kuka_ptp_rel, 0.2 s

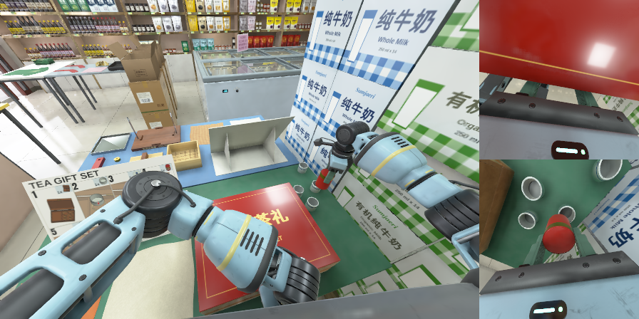R joints 79 46 -53 69 66 -93 -44, 573 -416 134, 1 1 -100, 87 -50 1, 53. L joints 97 -15 -114 103 71 -75 133, 223 -117 57, 4 1 -100, 17 -99 0, 60. Torso joints 459. Base. Head -6 42. Camera 164 -8 631, 74 -7 -67, -10 -100 0

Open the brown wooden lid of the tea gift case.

R: PTP_REL {A1 0.06, A2 0.04, A3 0.03, A4 0.07, A5 0.02, A6 -0.05, A7 0.02}
R: GRIP(47.0)
L: PTP_REL {A1 3.01, A2 1.65, A3 4.79, A4 2.46, A5 4.79, A6 -2.15, A7 -1.19}
L: GRIP(53.8)
